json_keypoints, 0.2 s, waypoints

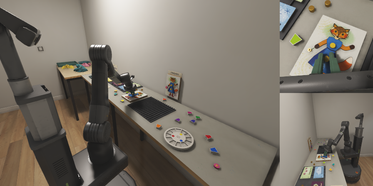R 574 266 848, 50 20 -84, 38 -93 0, 14. Base. Camera -177 -565 1342, 65 64 -40, 70 -72 -1
{"arm": {"points": [513.9, 241.1, 948.8, 567.1, 281.4, 847.6, 580.0, 249.9, 847.6]}, "base": [0.0, 0.0, 0.000]}

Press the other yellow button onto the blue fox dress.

{"arm": {"points": [515.2, 241.1, 950.2, 568.7, 277.7, 848.4, 578.7, 253.5, 848.3]}, "base": [0.5, -0.1, 0.000]}
